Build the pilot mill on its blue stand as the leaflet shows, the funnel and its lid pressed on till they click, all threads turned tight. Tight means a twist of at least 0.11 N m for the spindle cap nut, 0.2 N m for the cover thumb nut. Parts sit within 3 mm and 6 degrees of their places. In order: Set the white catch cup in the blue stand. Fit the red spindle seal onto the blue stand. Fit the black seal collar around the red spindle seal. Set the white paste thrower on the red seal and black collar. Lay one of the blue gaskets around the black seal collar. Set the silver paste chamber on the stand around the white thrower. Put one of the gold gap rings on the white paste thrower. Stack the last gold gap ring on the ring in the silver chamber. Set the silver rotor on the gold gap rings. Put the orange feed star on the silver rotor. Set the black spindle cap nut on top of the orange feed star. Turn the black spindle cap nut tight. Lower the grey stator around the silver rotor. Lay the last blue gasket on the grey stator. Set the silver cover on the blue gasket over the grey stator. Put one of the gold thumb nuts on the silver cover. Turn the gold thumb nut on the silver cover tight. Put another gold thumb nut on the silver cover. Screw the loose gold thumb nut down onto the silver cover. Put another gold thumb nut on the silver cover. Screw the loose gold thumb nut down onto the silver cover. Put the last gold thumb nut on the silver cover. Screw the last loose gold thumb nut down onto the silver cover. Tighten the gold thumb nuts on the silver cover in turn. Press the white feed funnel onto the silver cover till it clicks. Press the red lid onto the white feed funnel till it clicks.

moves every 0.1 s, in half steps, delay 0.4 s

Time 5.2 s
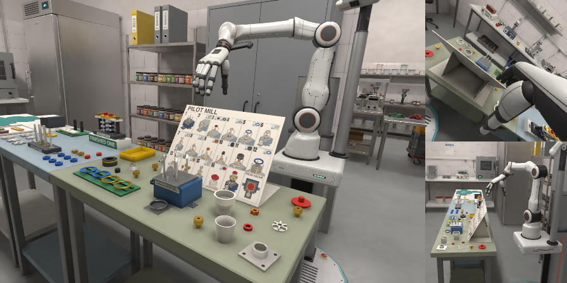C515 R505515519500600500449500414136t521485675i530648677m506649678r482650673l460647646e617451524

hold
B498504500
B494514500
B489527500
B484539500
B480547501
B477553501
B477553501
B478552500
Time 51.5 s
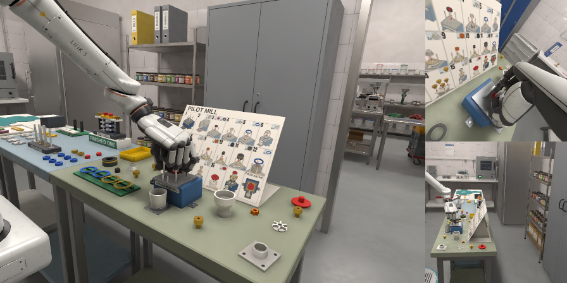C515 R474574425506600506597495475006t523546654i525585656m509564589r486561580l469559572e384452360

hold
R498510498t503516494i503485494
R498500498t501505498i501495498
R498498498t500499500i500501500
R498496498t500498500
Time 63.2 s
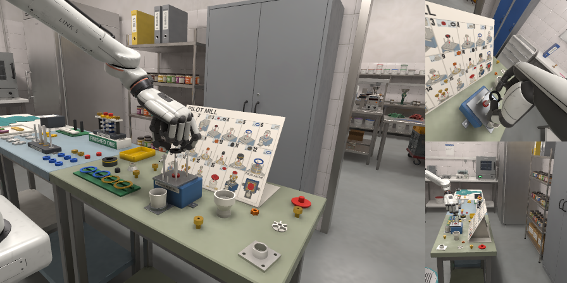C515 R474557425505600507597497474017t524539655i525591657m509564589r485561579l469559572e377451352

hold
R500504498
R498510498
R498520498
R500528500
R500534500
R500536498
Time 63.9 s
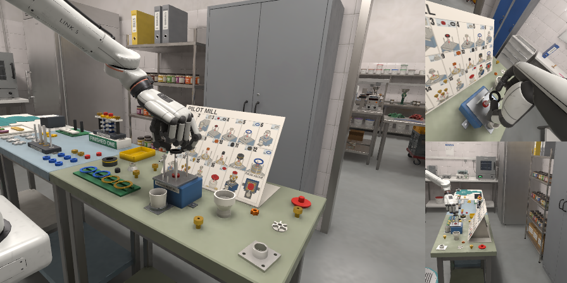C515 R474557425505600506597497474017t524539655i525591657m509564589r485561579l469559572e378451353

R500538498
R500538500
R498536498
R498532498
R500526498
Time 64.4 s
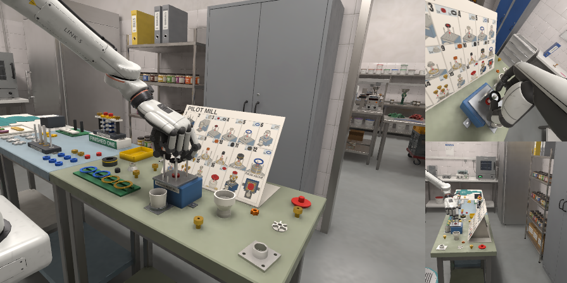C515 R474566425505600506597497474017t524539655i525591657m509564589r485561579l469559572e380451356

R498520498
R498510498
hold
hold
R500506496
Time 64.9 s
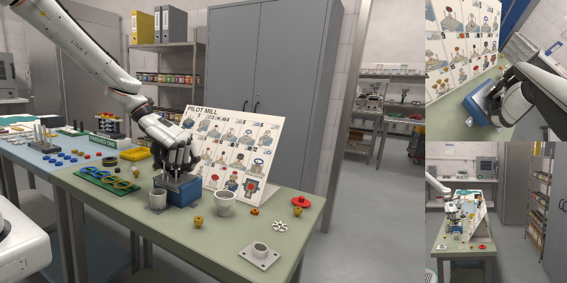C515 R474575425505600506597496474017t524539655i525591656m509564589r485561579l469559572e384452360

R504504494
R504504496
R502502500
R500500502
R498500504
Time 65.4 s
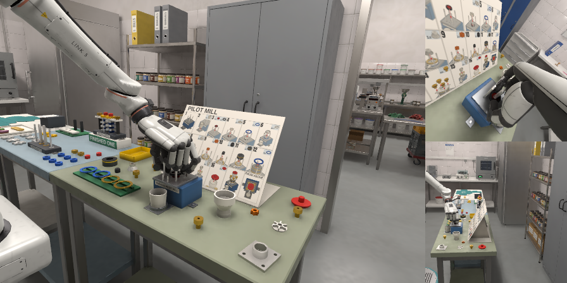C515 R474575425506600506597496474017t524539655i525591656m509564589r485561579l469559572e384452361

hold
R496500504
R494500502
R494500500
R494500498
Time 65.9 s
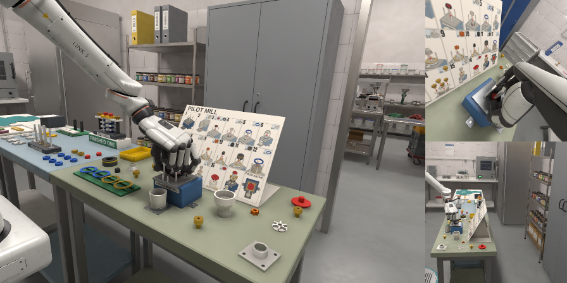C515 R474575425505600506597496474017t523539655i525591656m509564589r485561579l469559572e385452361

R494500496
R496498494
R498498492500500500500
R500500492
R502500494
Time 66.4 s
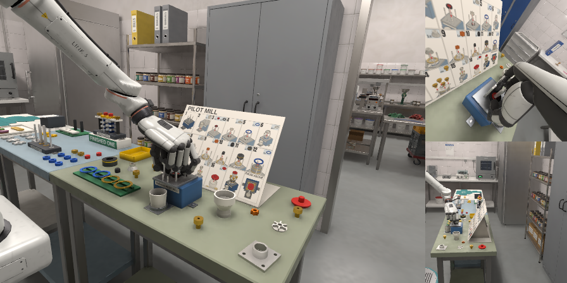C515 R473576425505600506597497474016t524540655i525592657m509564589r485561579l469559572e384452361

R504498494
R504498496
R500500498
R498502500
hold
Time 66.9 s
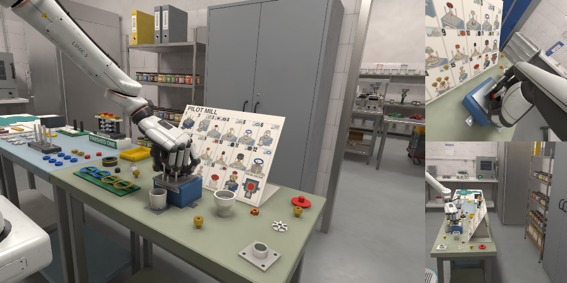C515 R474576425505600505597497475016t524540655i525591657m509564589r485561579l469559572e384452361

R498502498
hold
hold
R498504498
R498506498
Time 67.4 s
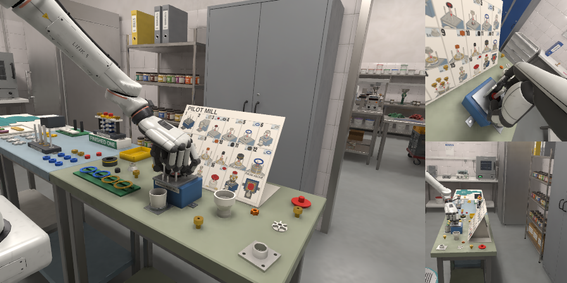C515 R474576425505600505597496475016t524539655i525591657m509563589r485561579l469559572e385452361

hold
hold
hold
R500500498t501503499i500496499
Rt500501500i500499500
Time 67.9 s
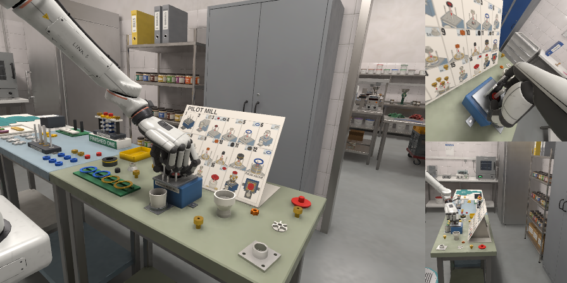C515 R474576425505600506597496475016t524539655i525591657m509564589r485561579l469559572e385452361

Rt500499500i500501500
R498500498i500502500
Rt500497500i500503500
Rt500497500i500503500
Rt500496500i500504500
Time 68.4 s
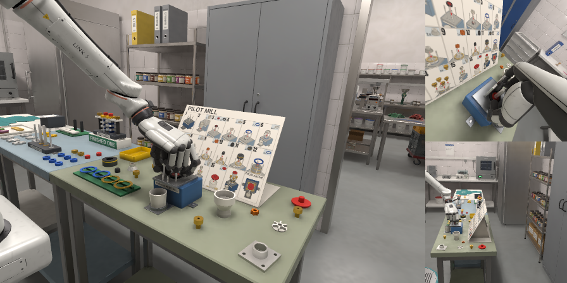C515 R474576425505600506597496474016t524539655i524591657m509564589r485561579l469559572e385452361

Rt500498500
hold
Rr501500500l499500500
hold
hold
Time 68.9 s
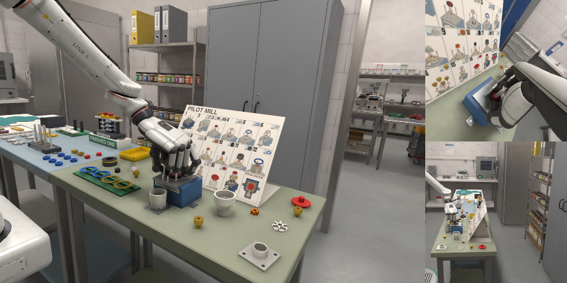C515 R474576425505600506597497475023t524535655i524596657m509564589r485561579l469559572e385452361

hold
R500482498r499500500l501500500
R500462498
R500444498
R500438498
R500436496m500500499
R502438496t499498500i499503500m500498506r500498506l502497503
R512446494500494500500m500499508r500498505l502496505
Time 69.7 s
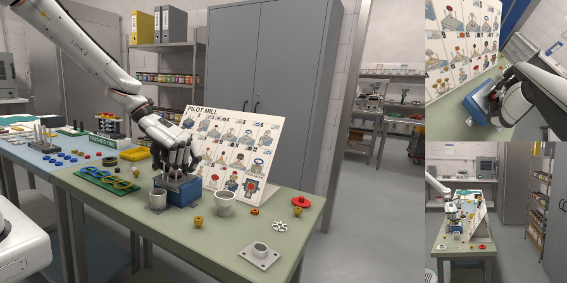C515 R474573425505600506597497475024t524535655i524597657m509564589r486561579l468559572e383451359

R528456486500490500500m500501510r500496506l501499506
R554468475500486500500i500500499m500500509r500498507l500499505
R575476465500482500500m500499507r500499506
R587488459500478500500m500499505r500501505l501500502
R593494455500478498500r500500503l501500502
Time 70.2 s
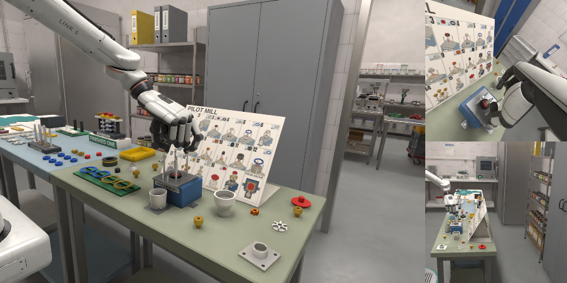C515 R475557424505600506597496476025t523534655i524599657m509562594r486559584l469556575e377451352

R597502453500478498500r500500503l501500502
R595506455502478498500l501500503
R595512453502478496500
R595516453500480496500l500500502
R591522455500480496500
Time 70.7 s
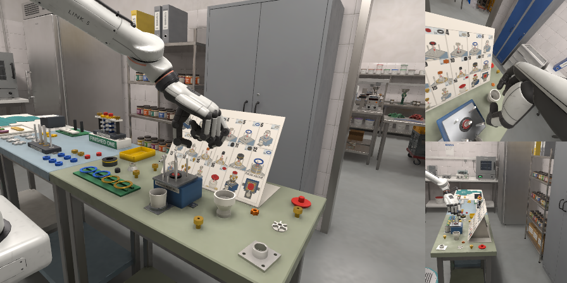C515 R495551415503600507600498494026t523533655i524599656m509562605r486557592l469556581e380451354

R589528455500480496500
R585536457502480496500
R583544461502478498500
R577558463500478498500
R569570467502480498500
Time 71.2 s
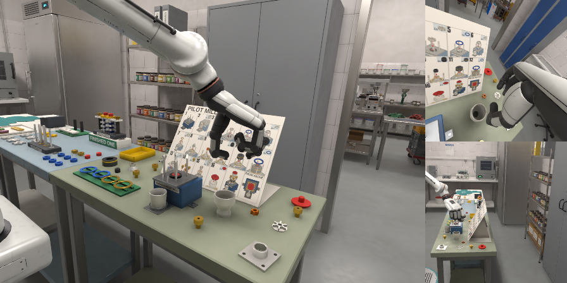C515 R520555404501600508599498516026t523533655i524599656m509562605r486557594l469555584e397453359

R550580475502482498500
R532580484502486496500
R514564494502492496500
R504544496
R500522500500500498500
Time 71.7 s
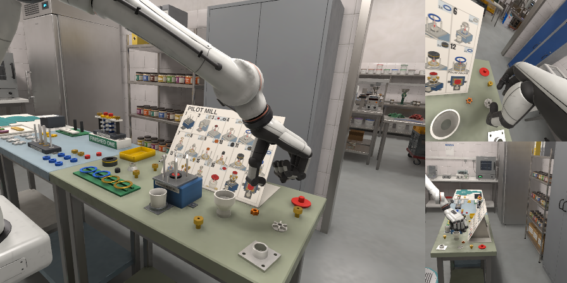C515 R542568394499600508593498536026t523533655i524599656m509562605r486557594l469555584e421462359

hold
hold
R496498500
hold
hold
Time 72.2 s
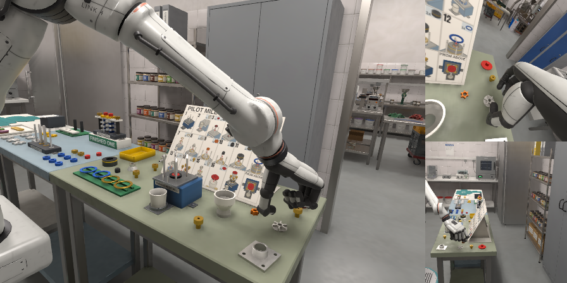C515 R547583391499600509590497543026t523533655i524599656m509562605r486557594l469555584e431469358

hold
hold
hold
R496496502
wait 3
R496516500500498500500
R496534500
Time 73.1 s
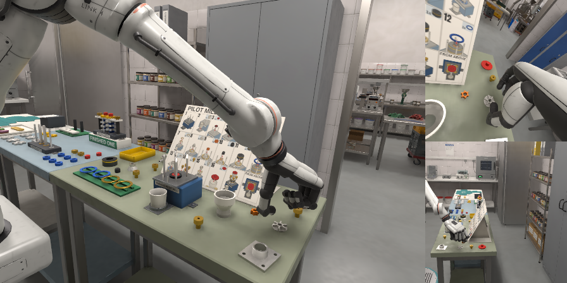C515 R547583392500600509590497543026t523533655i524599656m509562605r486557594l469555584e431469358

R496546500500498500500
R496546500
R496536498
R496522500
R498508500
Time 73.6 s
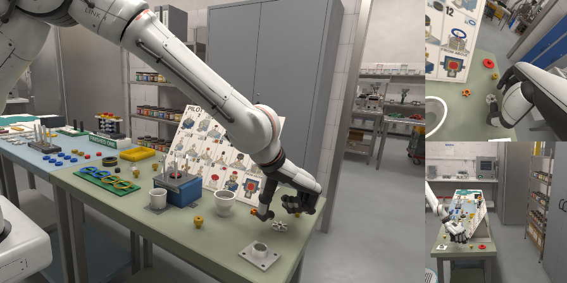C515 R547588392499600509590497544026t523533655i524599656m509562605r486557594l469555584e432470358

hold
hold
R498500500t501501500
R498502500
hold
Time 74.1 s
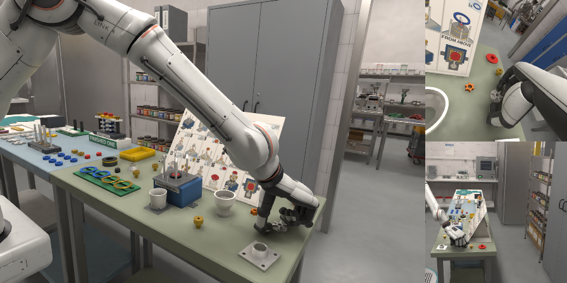C515 R547596392499600509590497544026t523533655i524599656m509562605r486557594l469555584e436473358

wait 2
Rt501504500i500498500
Rt501506500i501495500
hold
R498498500i500495501
Rt500502501i500496501
Ri500495500
Rt499498500i500499499
Rt500500499i501497498m500500498r500500498l501500499
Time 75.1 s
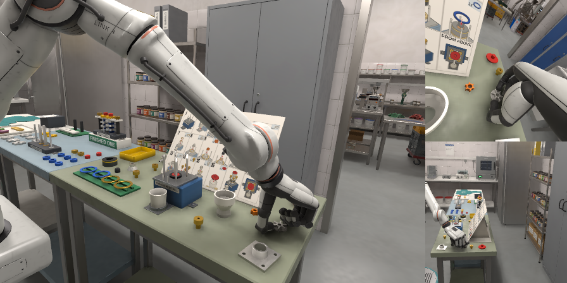C515 R547596392499600509590497544018t524539654i525595656m509562605r486557594l469555584e436473359

Rt500503499i501496498m500499495r500500496l501501496
Rt500503499r500500496
Rt500505499i500495498m500500495r500500496l501501496
Rm500500495r500500496l501501497
Rm500500496r500500496l501501497
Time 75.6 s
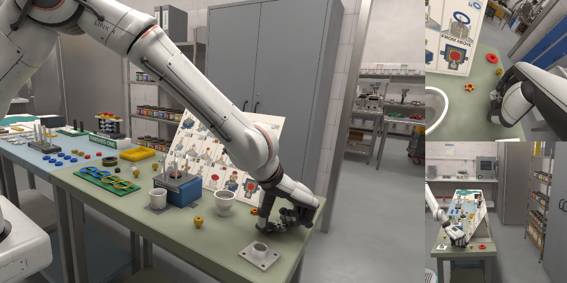C515 R547596392499600509590497544017t524539654i525592656m509562604r486557593l470555584e436473358

R498496500m500500496r500501496l500501497
R498488500m500500496r500501496l500501497
R498474500m500500496r500501496l500501497
R494454502500506500500m500501496r499501496l500501497
R488434506500512500500
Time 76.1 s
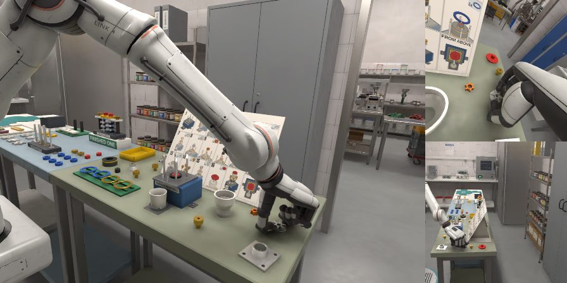C515 R547596392499600509590497544016t524539654i524592656m509561596r486557586l470557577e436473358

R472416512500518500500m500502498r499502498l500501498
R458408517500522500500
R446414525498522500500
R438426529498520500500i501495499r500502499
R430438531498518502500
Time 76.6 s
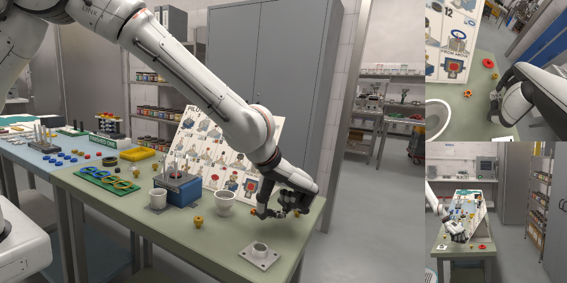C515 R545585393500600509592497538017t524539654i524592656m509562590r486559581l469559573e431469359

R425446533498518502500
R421452537498520502500
R417458539500520502500
R413464541500520502500
R407468543498522502500
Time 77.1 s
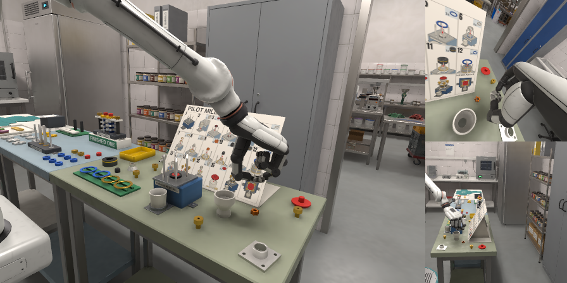C515 R531566399502600509598496521017t524539654i524592657m509564589r486561579l469560572e409457360

R405472543498522504500
R401476545498522504500
R401484545500522504500
R401492547500522502500
R405502545500520504500
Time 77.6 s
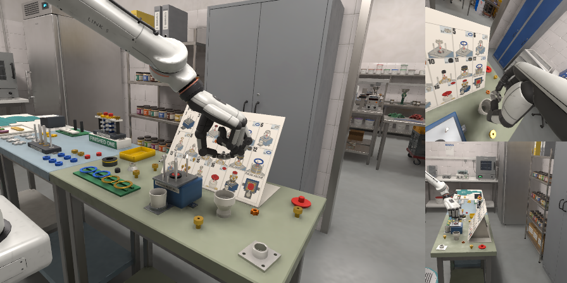C515 R506554410505600508600495498017t524539654i525592657m509564589r486561579l469560572e387452357

R419518537498516504500
R440530527498510504500
R464534515500504506500
R482530508
hold
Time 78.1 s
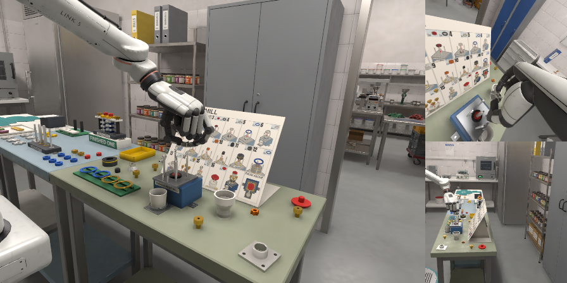C515 R481551422507600507597495478017t524539654i525592657m509564589r486561579l469560572e377451351

R498504500
hold
hold
hold
hold
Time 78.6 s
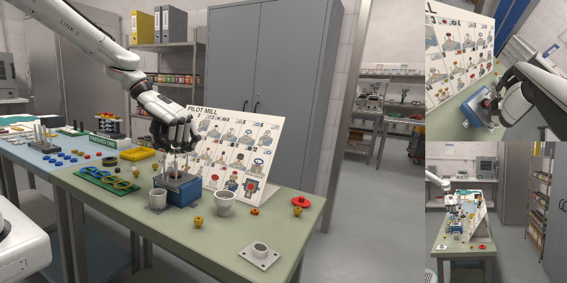C515 R473558425505600506597496474017t524539654i525592657m509564589r486561579l469560572e378451353

hold
Rt501505499
hold
R502500498
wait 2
R500500498
hold
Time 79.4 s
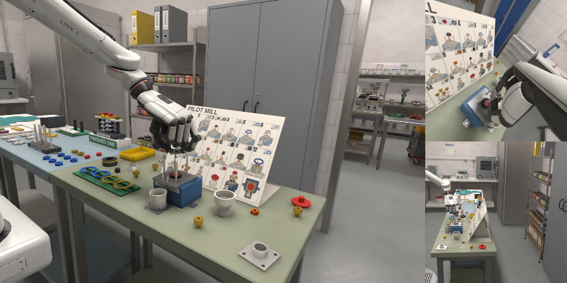C515 R473558425505600506597497475017t524539655i525592657m509564589r486561579l469560572e378451353

hold
R500502498500498498500
R502508496500494498500
R502516498
R500522498
R498524498
R500522498
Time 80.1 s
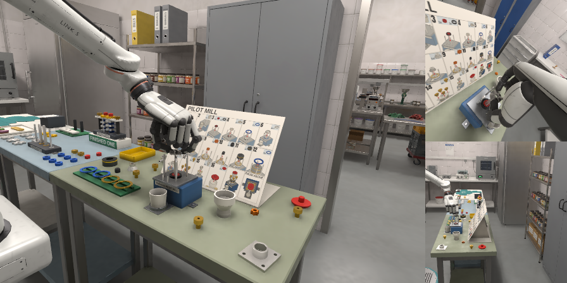C515 R474559425505600506597496476017t525539655i525592657m509564589r486561579l469560572e378451353

R500520500
R500516500
R500510498i501495498l501499501
Rm500500501r500499501l501499502
Rm500500502r500499502
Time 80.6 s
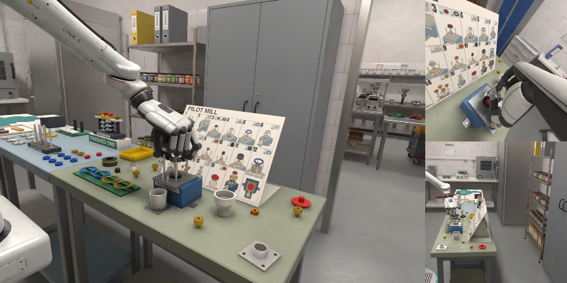C515 R474565425505600506597496477017t525539655i525591657m509564589r486561579l469560572e379451355

hold
R500502498
R500512498
R500524500
R500532500
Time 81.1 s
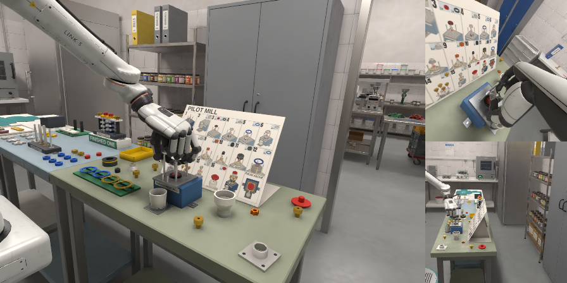C515 R474567425506600506597496477017t525539655i525591657m509563591r486560581l469559573e380451356

R500534498
R500530498
R500520498
R500512500m500499501r500500501l501500501
hold
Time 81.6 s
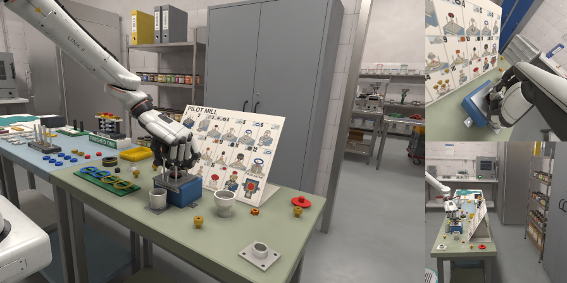C515 R474572425505600506597496477017t525539655i525591657m509564591r486560582l469559574e382451358

hold
R500502498m500501499r500500498l500500499
R500500498t500504499i500496499
Rt500501500i500499500m500500499r500500499l500501500
Rt500499500i500501500m500499501r500500501l500500501
Rt500498500i500502500
Rt500498500i500503500
Rt500497500i500503500l501500500
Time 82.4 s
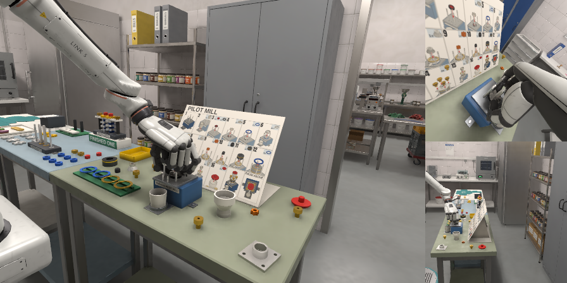C515 R474575425506600506597496477017t525539655i525591657m509564591r486560581l469559574e384452360

Rt500497500i500503500
Rt500498500
hold
hold
hold
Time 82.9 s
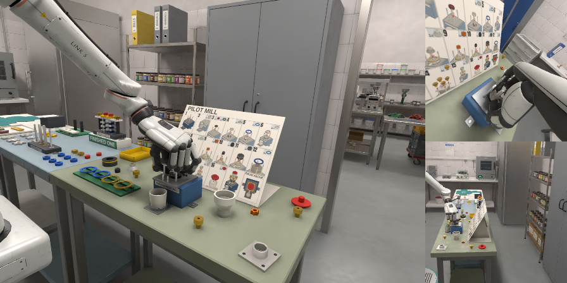C515 R474576425506600506597496477020t525537655i525594657m509563592r486560582l469559574e384452360

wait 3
R500480498
R500460498
R500444498
R500436500
R500432500
R498436498i500502500m500500503r500499502l500499502
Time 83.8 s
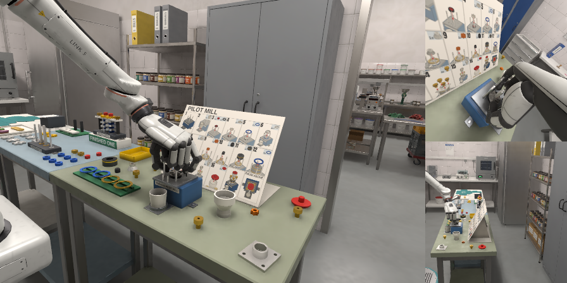C515 R474573425506600506597496477023t525535655i525596657m509563592r486560582l469559574e383452359

R500446498i499502500m500499505r500498504
R500458498t499501500m500499508r500498506l500499502
R500476500m500500508r500499507l500500502
Rm500500506r500499506l502497505
Rm500500504r500500503
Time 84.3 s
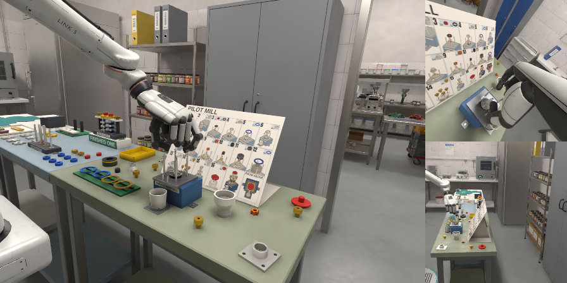C515 R474556425506600507597496477024t525534655i525597657m509562594r486559583l469558575e377451352

Rr500500503l501498504
Rl500500502
Rt500497505i500505507m499500506l500501501
Rt500484517i501521519m498503530l500501501
Rt501464521i504538520m498532559l500501502
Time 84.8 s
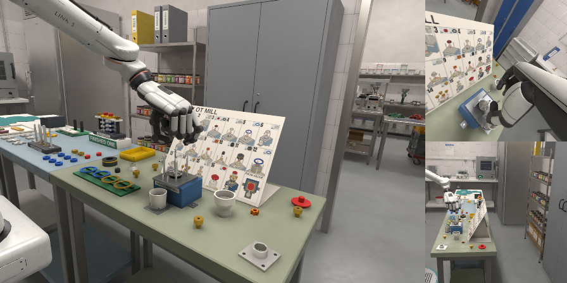C515 R474552425505600506597496477023t524535655i524598657m509561604r486557592l470555581e375451350

Rt501458514i505537511m500577562
Rt498468503i505524501m502572538
Rt497485498i507511498m502547509
Rm501521500
Rt499498499
hold
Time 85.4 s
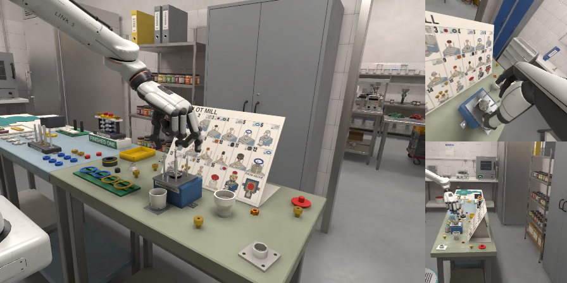C515 R474552425505600506597496477095t524500677i527638679m507596668r486558594l470556584e376451350

R498496500500498500500t500508501i500497500m500495499
R492486502500490500500t500514501i500491500m500488499
R480476508500482500500t500516501i500491500m500488500
R462474517500474500500t500514500i500494498m500488500
R446478525498468502500t500514500i500493499m500487500
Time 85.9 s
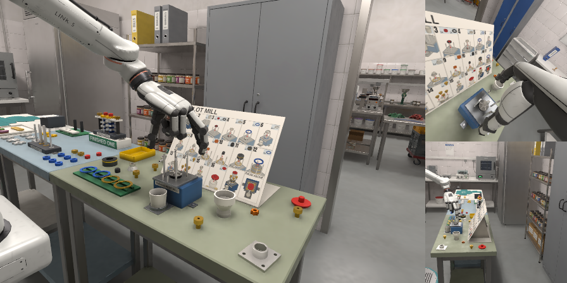C515 R474552425505600506597496477136t522484675i534646678m509649678r486558594l470556584e376451350

R436484529498466502500t500514500i500489500m500488500
R434488529500464502500t500514500i500488500m500488500
R434494529500464502500t500511500i500488500m500488500
R436496531500464502500t500503500i500489500m500488500
R434500531500464504500t500501500i500495500m500495500
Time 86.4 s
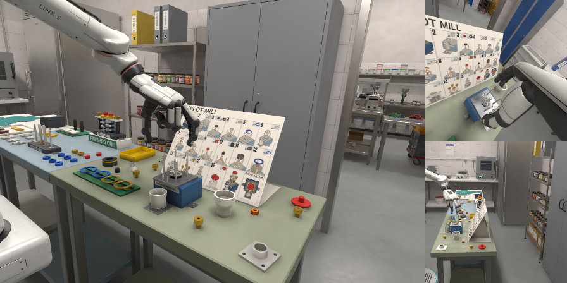C515 R466547429504600506600496496103t522507676i533633678m509630678r486558594l470556584e370452343

R434500529502464504500t500501500i500495500m500497500
R434502531502464502500t499500500i500499500
R434502531500464502500t500511499i500494499m500494499r500500498l501500498
R434506531500462502500t500501500i500497500m500499500r500499500l500499500
R434508531500462504500i500499500
